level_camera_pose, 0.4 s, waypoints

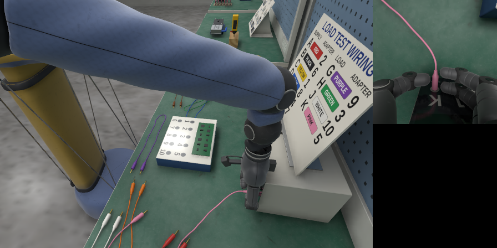R 159 568 337, 3 100 0, 20 0 98, 18, tips 0 -20 159, 15 19 160, -15 22 160. Base. Camera 1416, -3 65 76, 100 5 0
R540642334503600500520500598018t500500500i500500500m500500500 B500500500

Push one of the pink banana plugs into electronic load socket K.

R540636334504600500521499598022t500498500i500502500m500502501 B500501500
